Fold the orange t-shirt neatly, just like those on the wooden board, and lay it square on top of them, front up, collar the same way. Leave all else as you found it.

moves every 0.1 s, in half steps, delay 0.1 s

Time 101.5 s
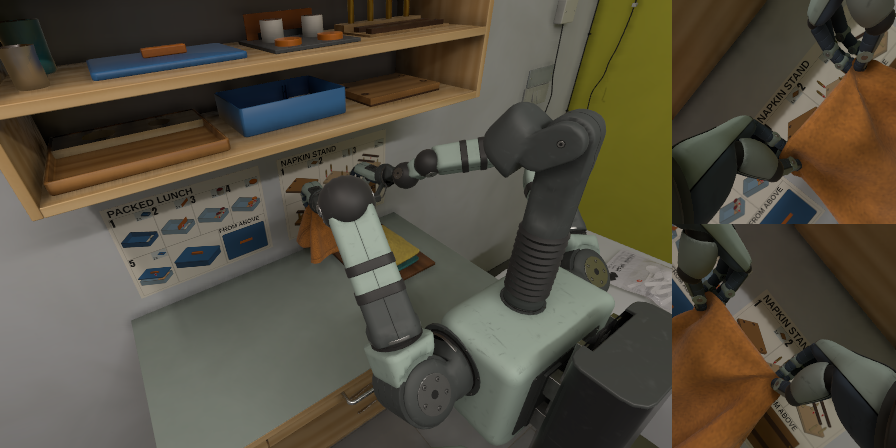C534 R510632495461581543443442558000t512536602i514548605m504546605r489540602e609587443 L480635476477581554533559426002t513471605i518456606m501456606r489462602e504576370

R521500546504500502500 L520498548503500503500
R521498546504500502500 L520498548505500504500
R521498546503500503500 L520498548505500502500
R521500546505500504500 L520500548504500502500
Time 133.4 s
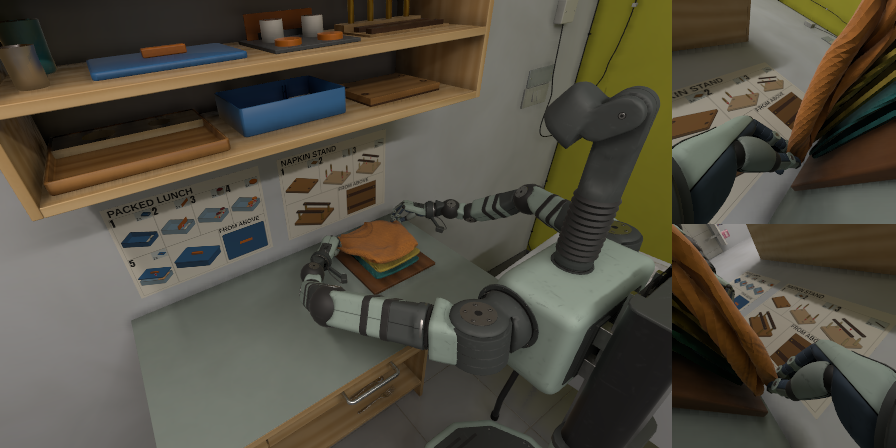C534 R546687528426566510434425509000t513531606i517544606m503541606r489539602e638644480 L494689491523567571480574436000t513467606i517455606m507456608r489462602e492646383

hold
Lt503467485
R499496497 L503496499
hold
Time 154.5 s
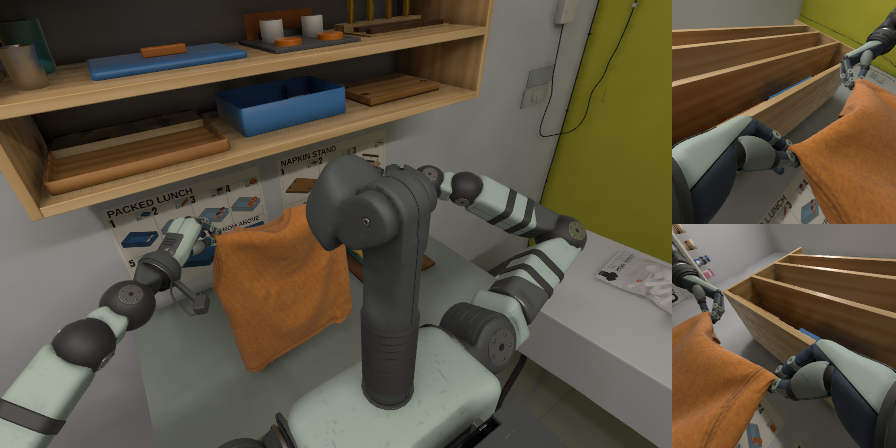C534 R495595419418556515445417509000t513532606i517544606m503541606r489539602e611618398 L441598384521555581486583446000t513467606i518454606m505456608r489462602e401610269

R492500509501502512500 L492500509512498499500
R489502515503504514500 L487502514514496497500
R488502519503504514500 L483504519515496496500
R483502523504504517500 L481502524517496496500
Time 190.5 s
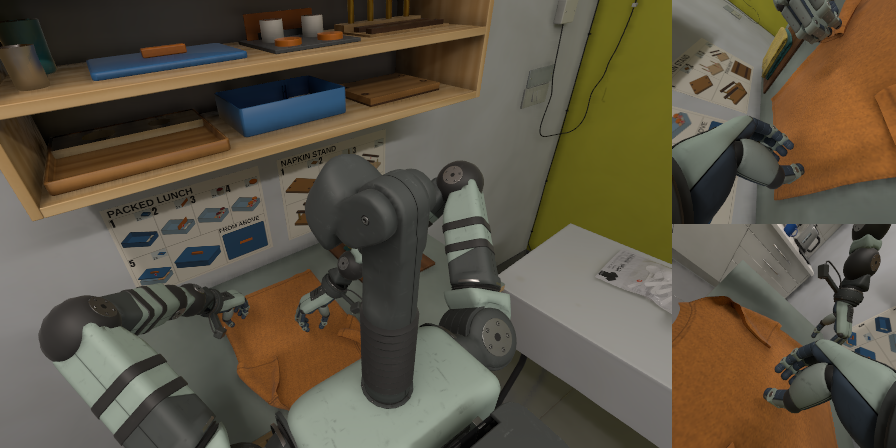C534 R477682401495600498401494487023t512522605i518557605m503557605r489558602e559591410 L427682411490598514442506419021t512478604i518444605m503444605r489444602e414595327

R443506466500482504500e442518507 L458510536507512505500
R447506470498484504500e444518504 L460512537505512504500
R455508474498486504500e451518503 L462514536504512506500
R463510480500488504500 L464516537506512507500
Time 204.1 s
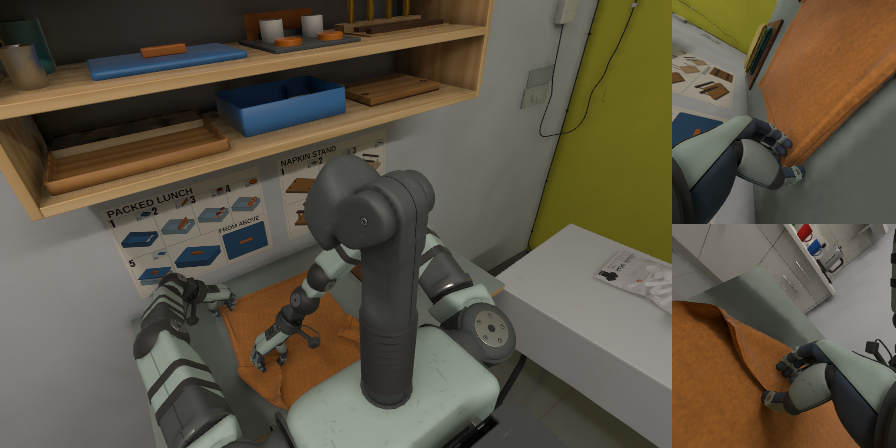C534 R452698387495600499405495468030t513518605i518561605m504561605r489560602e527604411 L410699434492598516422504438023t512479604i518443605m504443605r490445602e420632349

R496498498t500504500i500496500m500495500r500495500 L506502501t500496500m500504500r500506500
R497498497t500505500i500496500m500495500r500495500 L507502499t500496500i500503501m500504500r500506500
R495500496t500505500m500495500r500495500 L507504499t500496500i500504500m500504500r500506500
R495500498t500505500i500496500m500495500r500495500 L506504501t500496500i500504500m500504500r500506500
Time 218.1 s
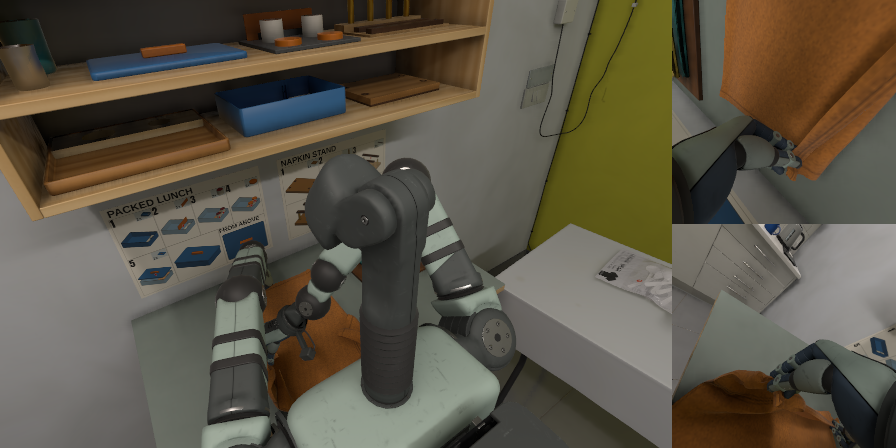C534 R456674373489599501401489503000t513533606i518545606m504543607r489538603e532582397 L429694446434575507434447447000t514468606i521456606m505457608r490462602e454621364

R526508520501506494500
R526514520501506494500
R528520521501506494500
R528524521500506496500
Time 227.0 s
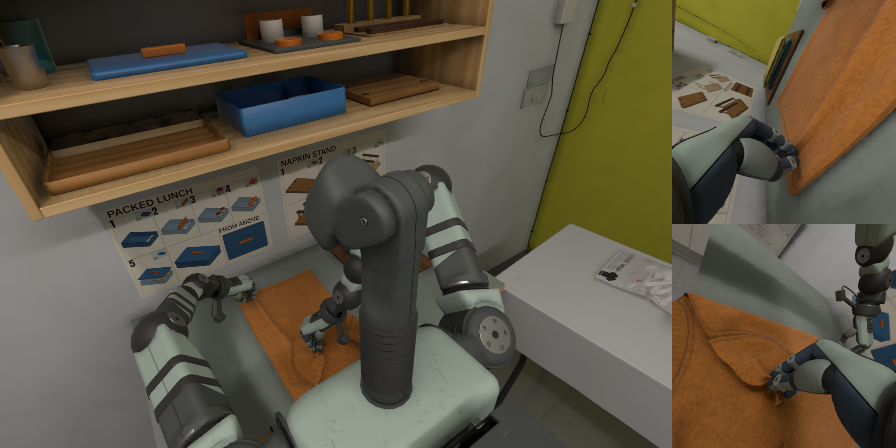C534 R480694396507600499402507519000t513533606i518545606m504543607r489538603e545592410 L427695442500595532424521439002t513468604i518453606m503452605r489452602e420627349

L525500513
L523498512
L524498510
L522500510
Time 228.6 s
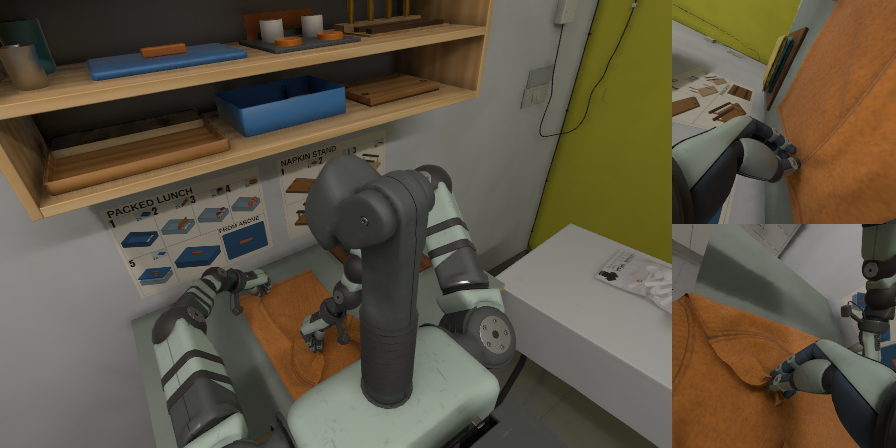C534 R480694395507600499402507518000t513533606i518545606m504543607r489538603e545592410 L437696448500595532424521439004t513469604i518453606m503452605r489452602e426630354

R487482485501498503500
R482478481501496503500
R478476480500496504500
R475474476500496504500
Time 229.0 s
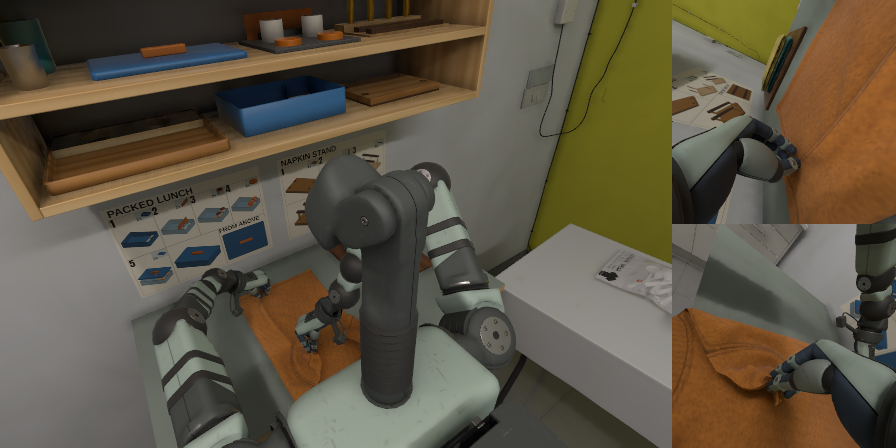C534 R477690393505600499401505516000t513533606i518545606m504543607r489538603e544589407 L436697448500595532424521439004t513469604i518453606m503452605r489452602e426630354

R474474475500496504500
R471474472502496505500
R471474472501494507500
R471476472499494506500
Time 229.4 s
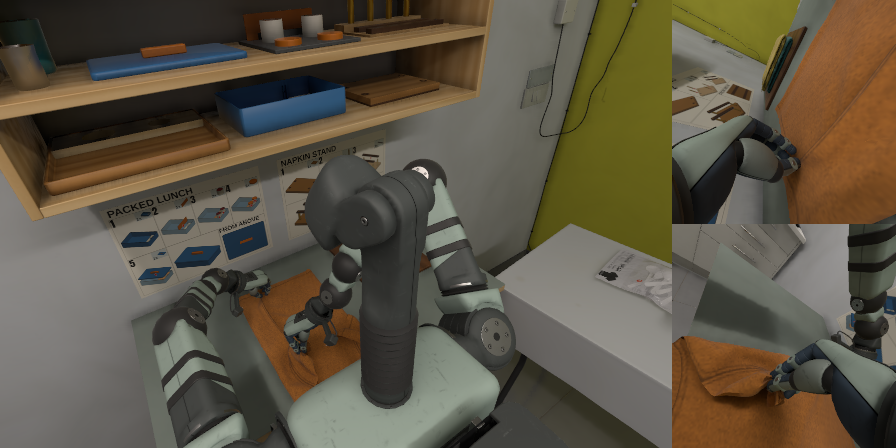C534 R470684387501600500401501513000t513533606i518545606m504543607r489538603e540586404 L436697448500595532424521439004t513469604i518453606m503452605r489452602e426630354

R470476474499494506500
R468476473502494505500
R467478470502494505500
R469486471499492506500
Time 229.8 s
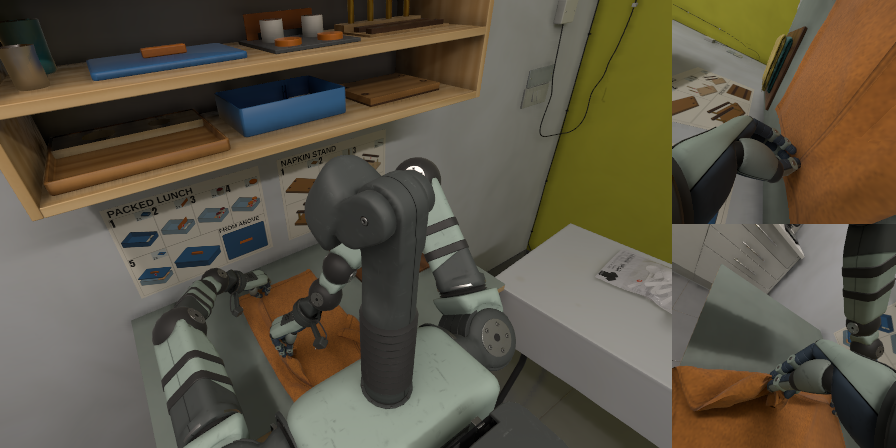C534 R463679382497600500400497508000t513533606i518545606m504543607r489538603e536583400 L436697448500595532424521439004t513469604i518453606m503452605r489452602e426630354

R469492471499492506500e478510501
R469500471499494506500
R470508474499496506500
R471518472501496507500
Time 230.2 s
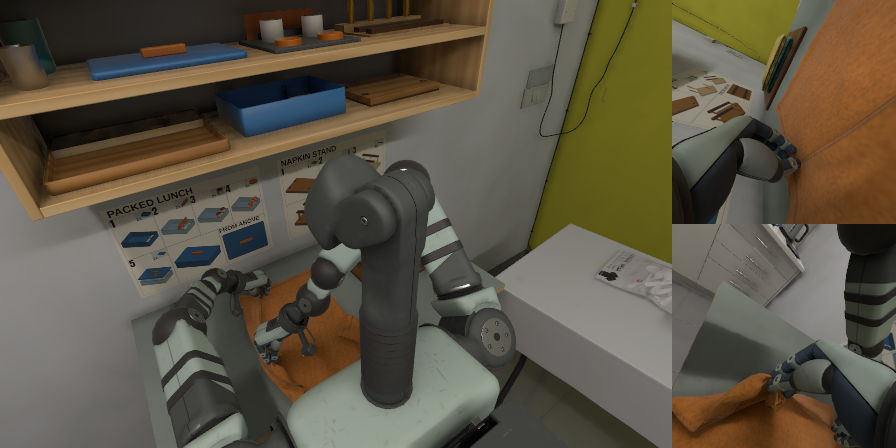C534 R455677376492600500400492503000t513533606i518545606m504543607r489538603e531584398 L436697448500595532424521439004t513469604i518453606m503452605r489452602e426630354

R471524472500494509500
R472526475499494508500
R473526477499496506500 L503498499
R475526478500496504500
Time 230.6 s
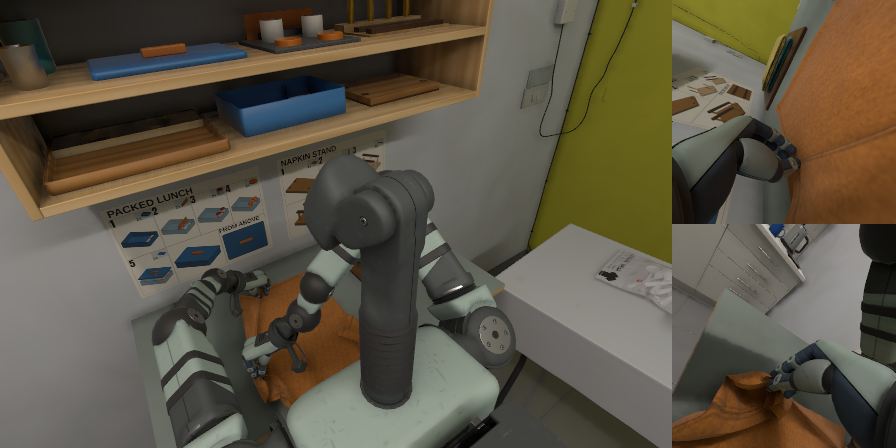C534 R448682370487599499401487499000t513533606i518545606m504543607r489538603e522589398 L436697448500595532424521439004t513469604i518453606m503452605r489452602e426630354

R478526481500496504500
R483522484
R486518487500498504500
R490514489
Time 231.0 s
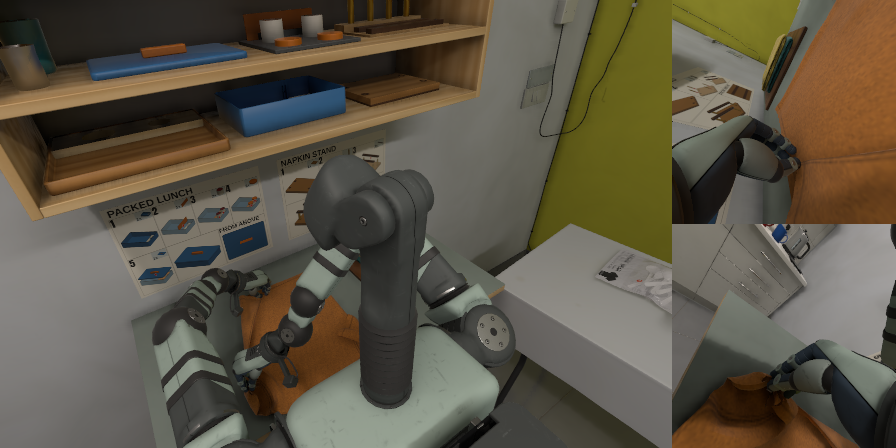C534 R443688366484599499401484497000t513533606i518545606m504543607r489538603e515595397 L436697448500595532424521439004t513469604i518453606m503452605r489452602e426630354

R494510493
R497506497500498500500
R501500498
R503498499
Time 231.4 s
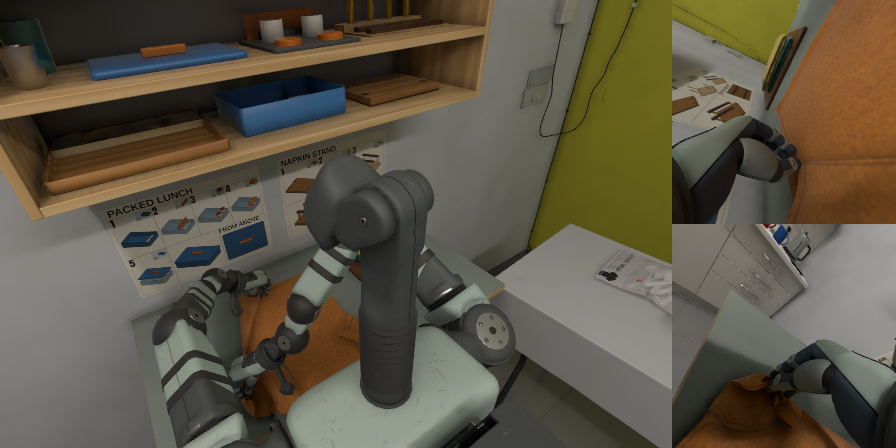C534 R441691365483599499402483495000t513533606i518545606m504543607r489538603e513597397 L436697448500595532424521439004t513469604i518453606m503452605r489452602e426630354

hold
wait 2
R506496501500502500500 L502502496
R509492504 L502504496
R513490506501502498500
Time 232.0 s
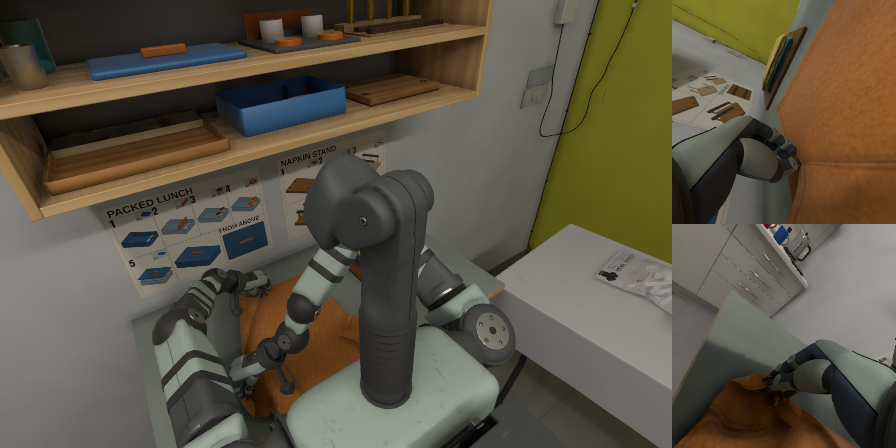C534 R441691365483599499402483496000t513533606i518545606m504543607r489538603e513597397 L436697448501595532424521439004t513469604i518453606m503452605r489452602e426630354

R516490507501504498500 L503500499
R521488511499506497500
R524486515500506496500
R528490516502506496500
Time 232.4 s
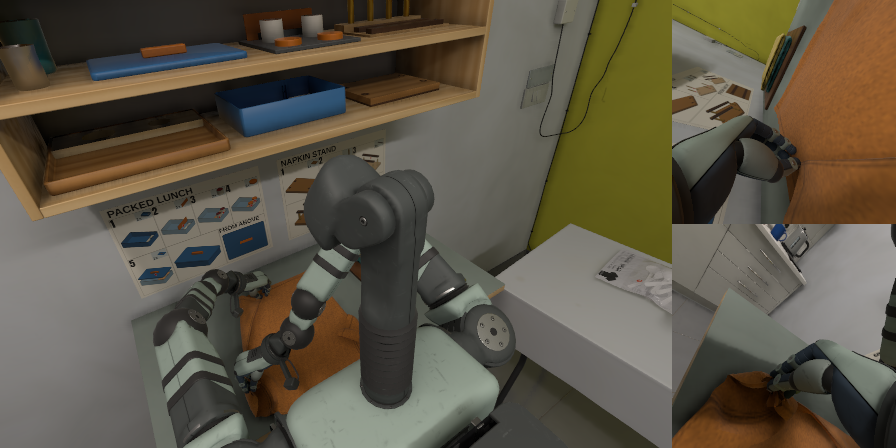C534 R444688367484599499401484499000t513533606i518545606m504543607r489538603e516594397 L436698448501595532424521439004t513469604i518453606m503452605r489452602e426631354

R530496515502506496500
R530498517500506496500
R531500518498506495500e522498514
R531502518501506494500e522498514
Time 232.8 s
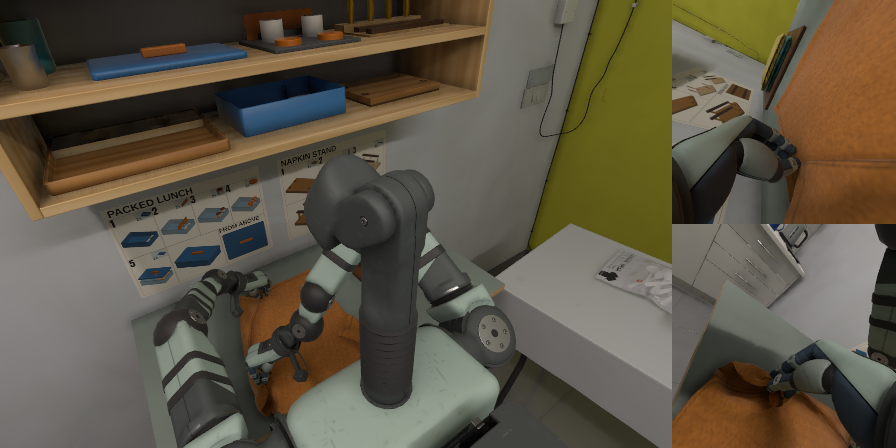C534 R451687371488599500401488503000t513533606i518545606m504543607r489538603e521591398 L436698448500595532424521439004t513469604i518453606m503452605r489452602e426631354

R532502516501506494500 Lt499500501
R532502516500508496500
R532502516500508496500
R531504518501506494500
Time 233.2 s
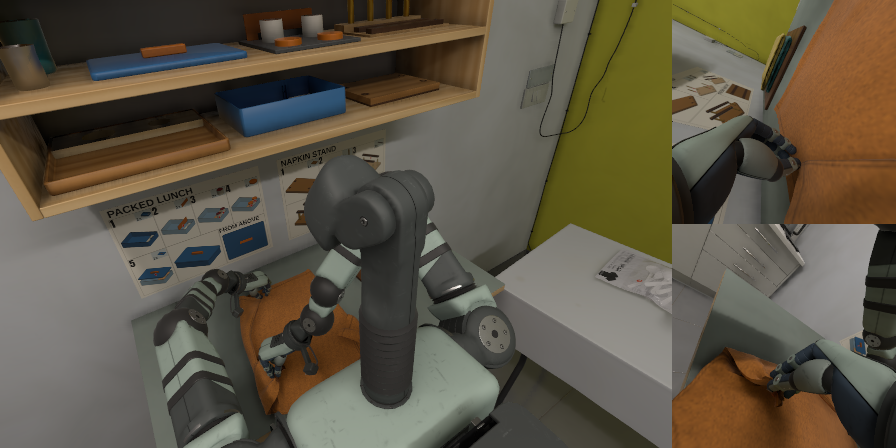C534 R458688375492600500401492508000t513533606i518545606m504543607r489538603e525590401 L436698448500595532424521439004t512469605i518453606m503452605r489452602e426631354

R530504517501506494500
R530506517500506496500
R530508517498506495500
R530506517498506495500 Lt500500499
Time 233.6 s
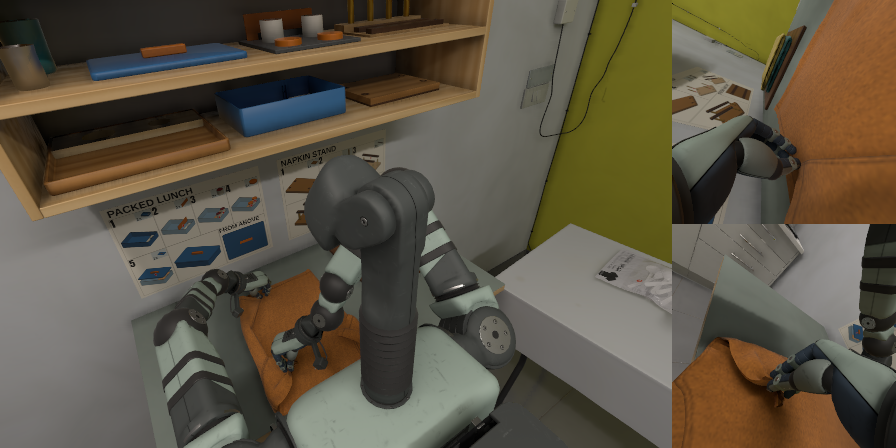C534 R464689379496600501401496513000t513533606i518545606m504543607r489538603e529589402 L436698448500595532424521439004t512469605i518453606m503452605r489452602e426631354

R531508518501506494500
R530508517501508494500
R528508516500508496500 Lt501500500
R528506516500506496500
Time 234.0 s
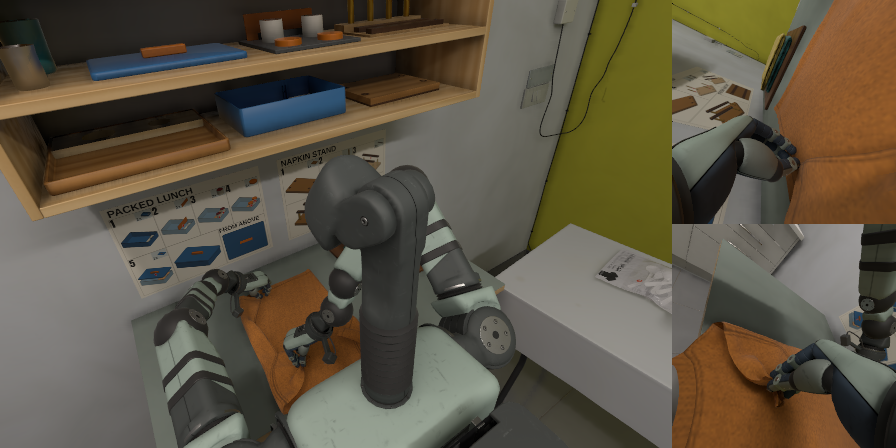C534 R471691384500600500402500519000t513533606i518545606m504543607r489538603e533589404 L436698448500595532424521439004t512469604i518453606m503452605r489452602e426631354

R526506516498506495500
R520506513500506496500
R518506510500506496500
R515504506
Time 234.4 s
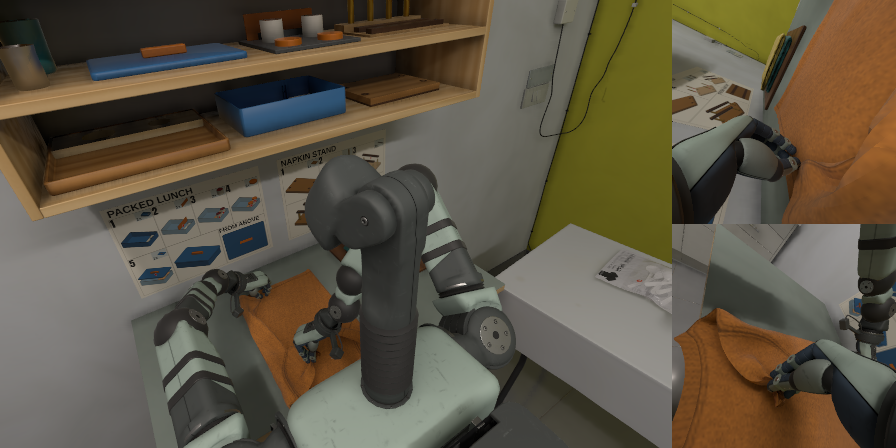C534 R477693387504600499403504523000t513533606i518545606m504543607r489538603e537589405 L436698448500595532424521439004t513469604i518453606m503452605r489452602e426631354

R509502504 Lt500501500
R505500502500502500500
hold
hold
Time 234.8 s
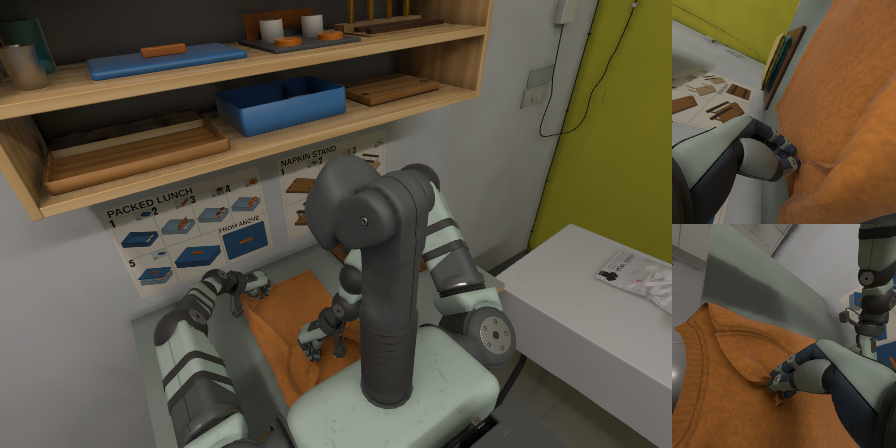C534 R479694389505600498403505525000t513533606i518545606m504543607r489538603e538589406 L436698448500595532424521439004t513469604i518453606m503452605r489452602e426631354

hold
L502496496
R499496497 L501490494
R499492497500498500500 L500484491
R498490495 L499478487
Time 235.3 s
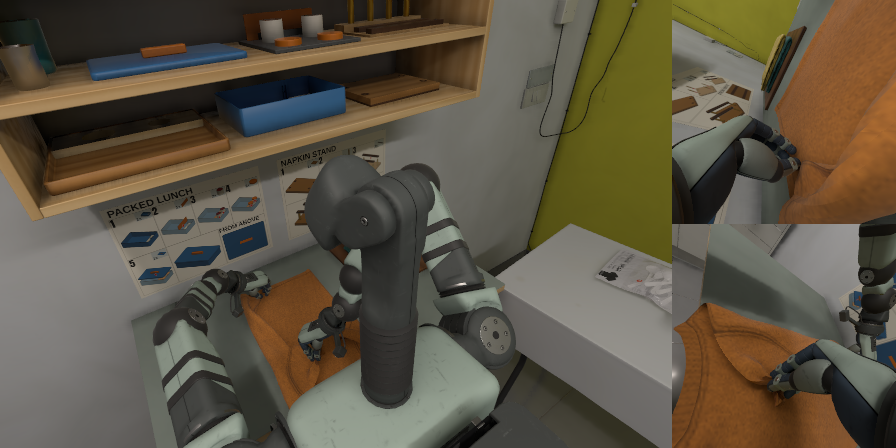C534 R479693389505600498403505526000t513533606i518545606m504543607r489538603e538589406 L436697448500595532424521439004t513470604i518453606m503452605r489452602e426630354

R496486494 L497474481e480478485
R494484493501498498500 L493476475e479476484
R493484495 L491482470e481476483
R493486495500498500500 L488488467
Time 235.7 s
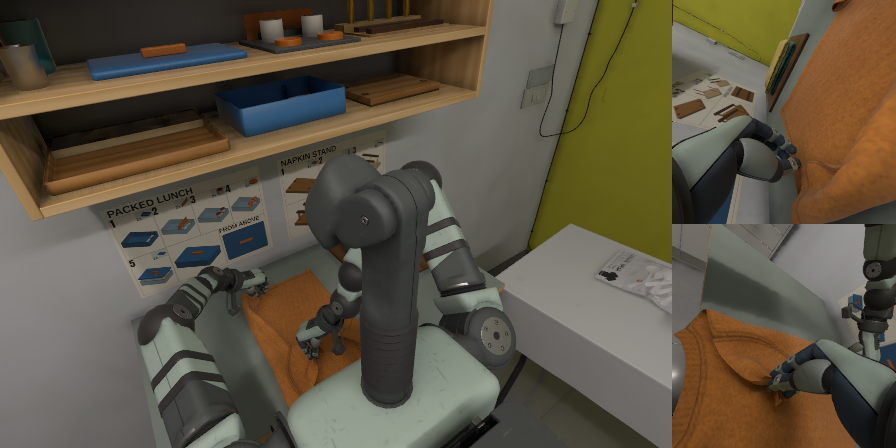C534 R478691388505600499403506524000t513533606i518545606m504543607r489538603e539587404 L436692444500595532424521439004t513470604i518453606m503452605r489452602e422624351

R493486495 L487490464
R493484497501498498500 L486492461
R493484495 L485494460
R493484495499498497500 L484494462
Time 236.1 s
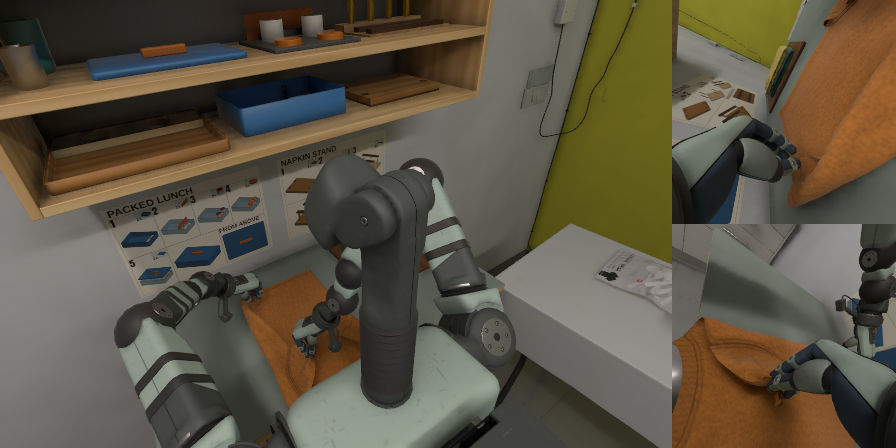C534 R476688388506600499403506523000t513533606i518545606m504543607r489538603e539585402 L433690437500595532424521439004t513470604i518453606m503452605r489452602e418618345

R493484497500496496500 L485496465
R493486497500496496500 L489506469
R493486495499498497500 L492514473
R495490498499498497500 L492514479
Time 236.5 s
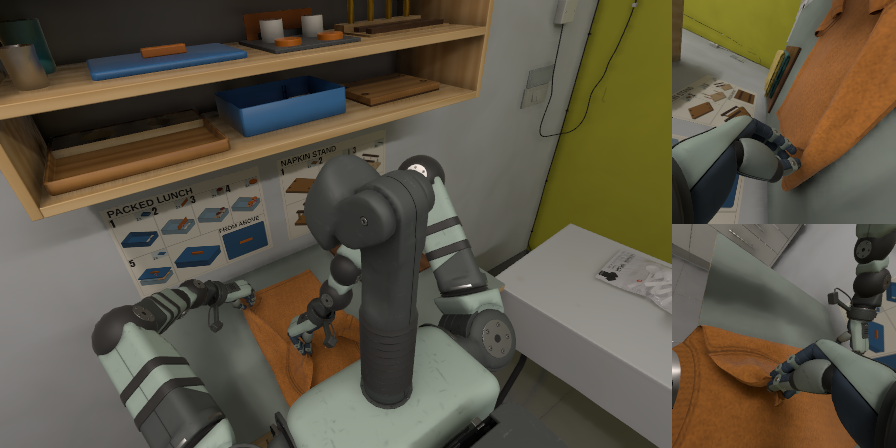C534 R474684387509600499403509520000t513533606i518545606m504543607r489538603e539582400 L429690429500595532424521439004t513470604i518453606m503452605r489452602e414614340

R498494499 L497512488
R501496498 L501506494
hold
L501498498
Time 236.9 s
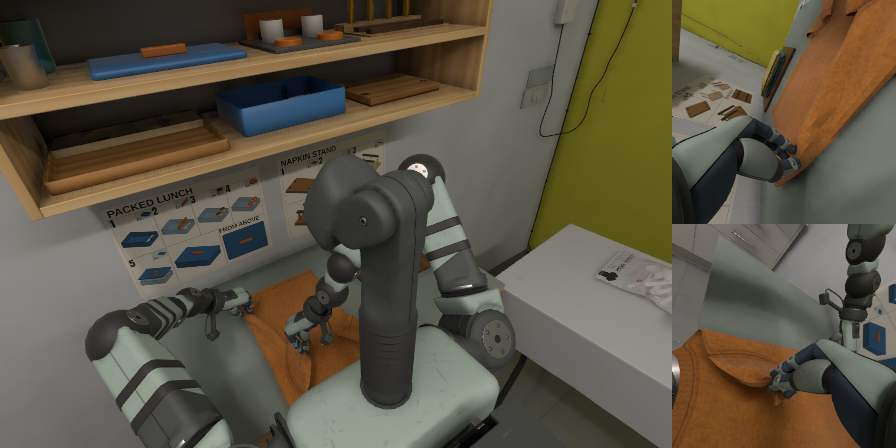C534 R473683387510599498402510519000t513533606i518545606m504543607r489538603e539581399 L428693426500595532424521439004t513470604i518453606m503452605r489452602e412615339

hold
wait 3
L504500500
hold
hold
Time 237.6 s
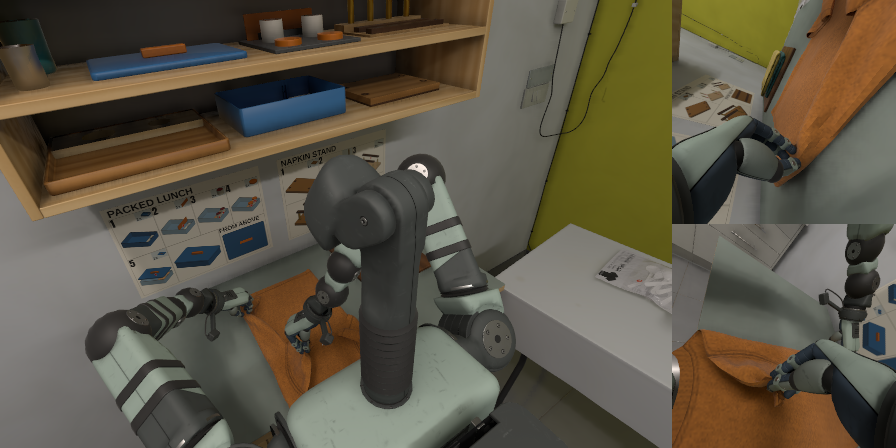C534 R473683387510599498402510519000t513533606i518545606m504543607r489538603e539581399 L428693426500595532424521439004t513470604i518453606m503452605r489452602e412615339

hold
L501498498
L503498499
R504500502 L505502502
R505502504 L511506505
R504504506499500497500 L515508506
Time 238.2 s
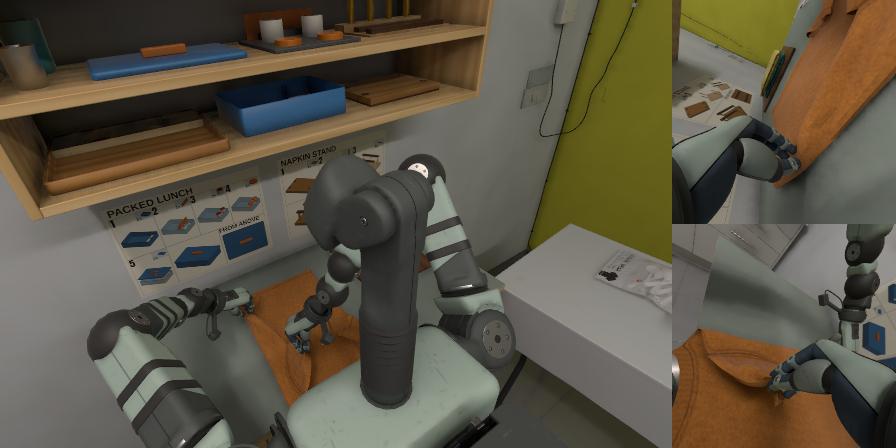C534 R474683387510599498402510519000t513533606i518545606m504543607r489538603e539582399 L428694427500595532424521439004t513470604i518453606m503452605r489452602e413615339

R505504509 L517506512
R507504510 L520504515
R507506510499500497500 L517504521
R507508510e503514514 L513502525t500499500
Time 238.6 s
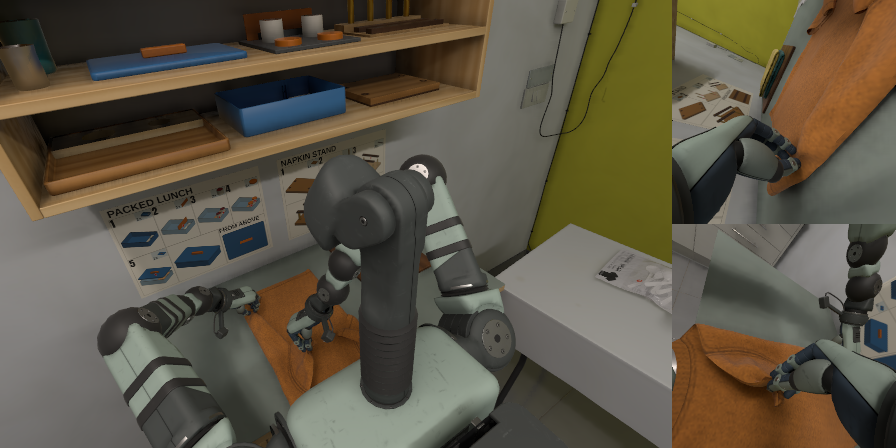C534 R475684389512599498403512519000t513533606i518545606m504543607r489538603e540582400 L432696430500595532424521439004t513470604i518453606m503452605r489452602e415617342

R508508508 L509502530
R508508506501502498500 L506500531
R509510504499502497500 L503500532
R508510501 L502500531501500503500
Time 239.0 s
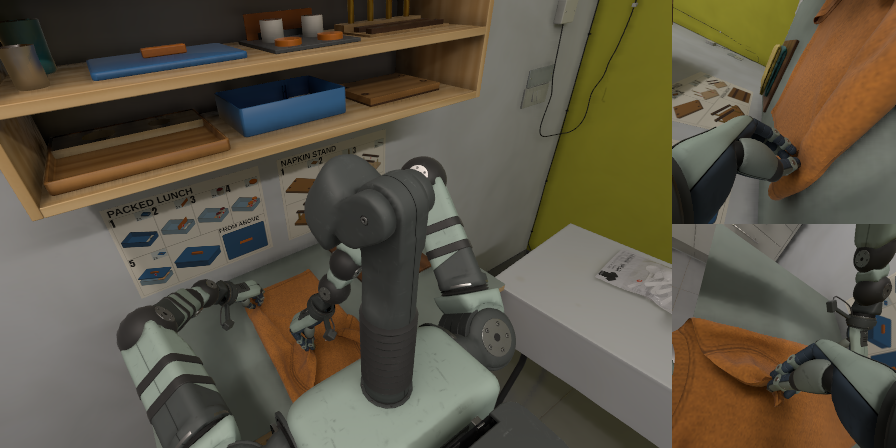C534 R476686391514599497403514520000t513533606i518545606m504543607r489538603e540584402 L433696437500595532424521439004t513469604i518453606m503452605r489452602e418621346

R508510501 L499500532503500503500
R510510502 L496498533504500502500
R508512501 L495498533504500502500
R507512499 L495498533505498504500
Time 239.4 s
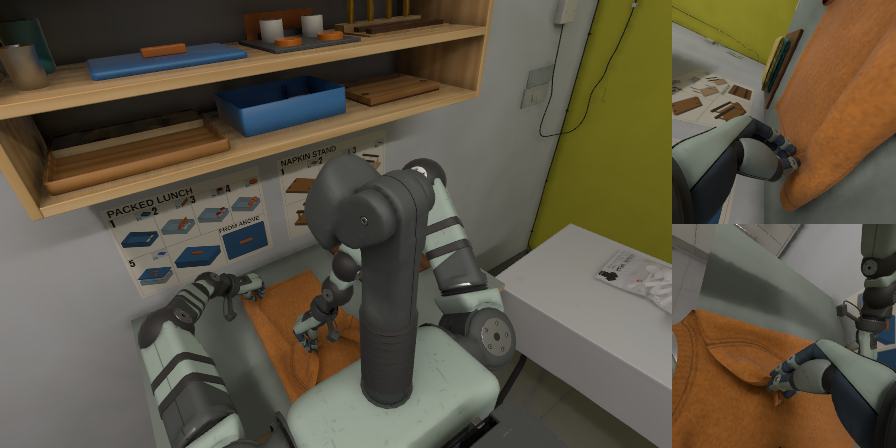C534 R478689392514599497403514520000t513533606i518545606m504543607r489538603e541586404 L433696445499594533423521439004t513469604i518453606m503452605r489452602e422627351

R508512497 L495498531
R506512496501500503500 L495498526503500503500
R502512495502500505500 L496496518503500503500
R503510493502502505500 L500492511504500502500
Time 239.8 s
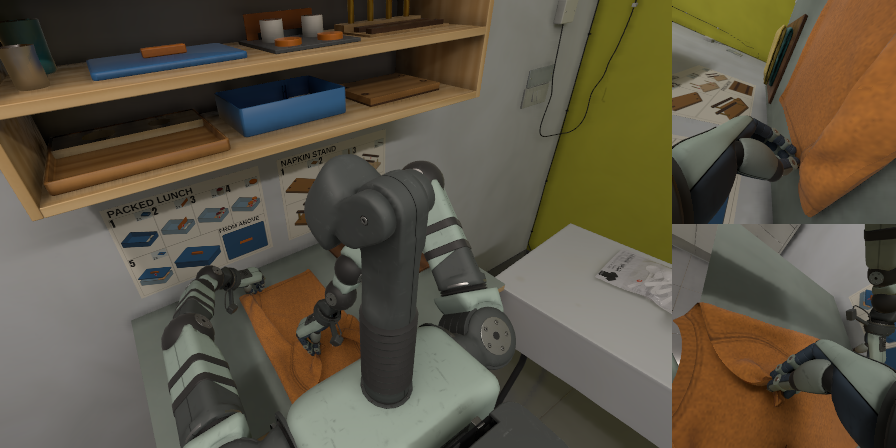C534 R479692392513599497403513520000t513533606i518545606m504543607r489538603e540588405 L431696452497594535423520439004t513469604i518453606m503452605r489452602e428636355

R504510491 L500484504
R501510492501502503500 L500476500
R501506494500502504500 L501476498
R501504494 L501482498
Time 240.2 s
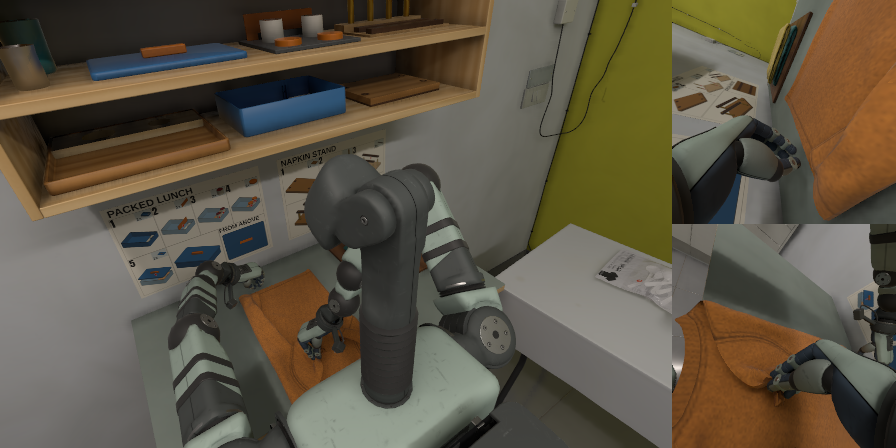C534 R479694390510599498403510522000t513533606i518545606m504543607r489538603e539590406 L431693454497593536423521439004t513469604i518453606m503452605r489452602e430637356

L502488496
hold
R501500498
hold
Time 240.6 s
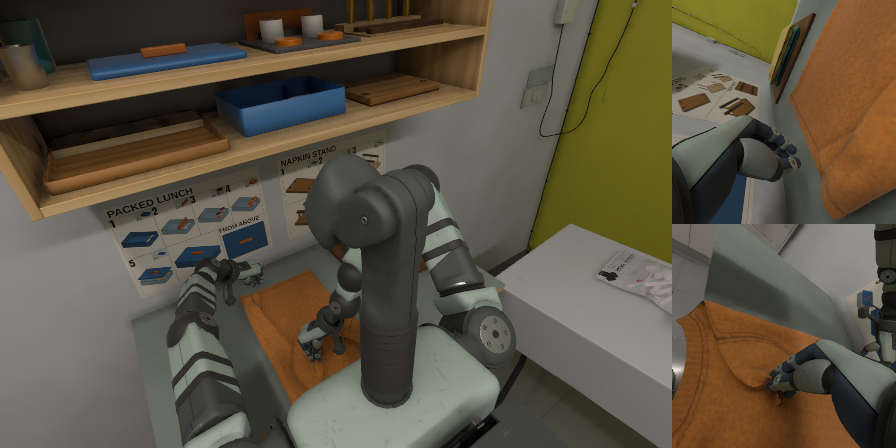C534 R479695390509600498403509522000t513533606i518545606m504543607r489538603e538590407 L431691454497593536423521439004t513469604i518453606m503452605r489452602e430635356

hold
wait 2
L503496493
hold
hold
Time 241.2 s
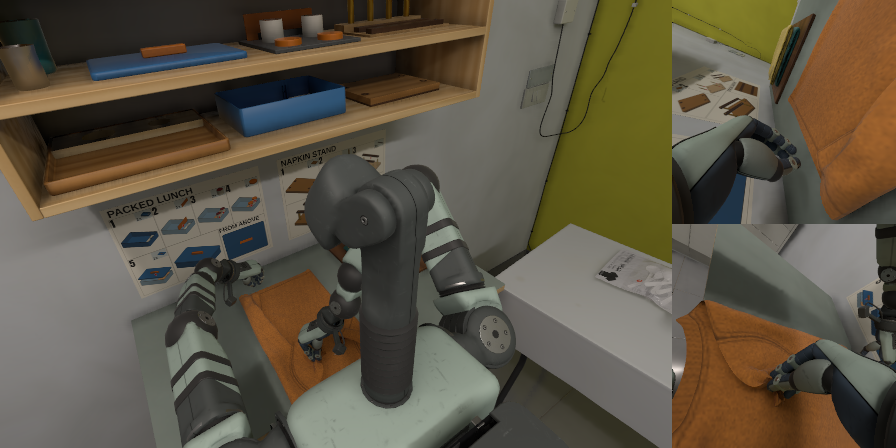C534 R479695390509600498403509522000t513533606i518545606m504543607r489538603e539590407 L431691454496593536423521439004t513469604i518453606m503452605r489452602e429635356

hold
L501498494t500502500i500498500m500498500r500498500
Rt500514496i499495498m500498498r499505500 L500496491t500506500i500494500m500495500r500495500
Rt500498499i499507500m499509499r499513501 L498492490t500509500i500491500m500492500r500491500
Rt499486499i499514499m500516498r499518500 L499490488t500511500i500489500m500490500r500490500
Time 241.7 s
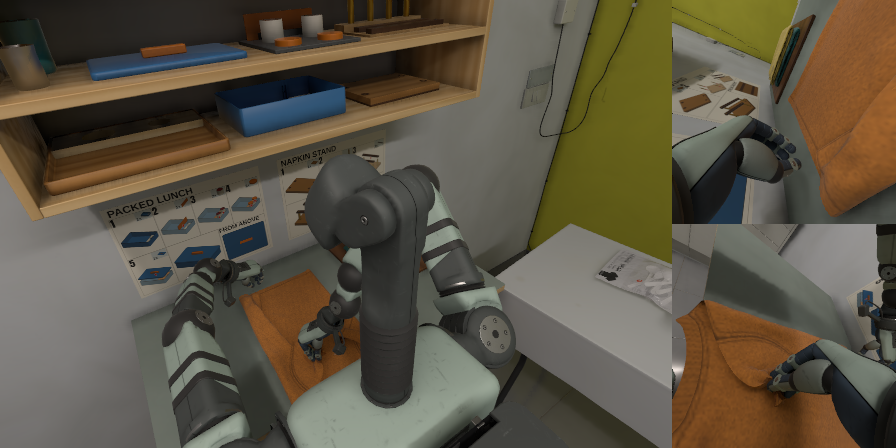C534 R479695390509600498403509522000t513533606i518546606m504544607r489540602e539590407 L430691453496593536423521439009t513472604i518449605m503449605r489449602e429634356

R503498499500498500500t499484498i499516499m500516499r499518501 L499490487t500508500
R504500500500496500500i500512499m500512499r501511499 L498490484i500496500
R507500499500496500500t500493499i500505500m500505500r501507499 L498490480
R511500500500494500500m500501500 L499488478
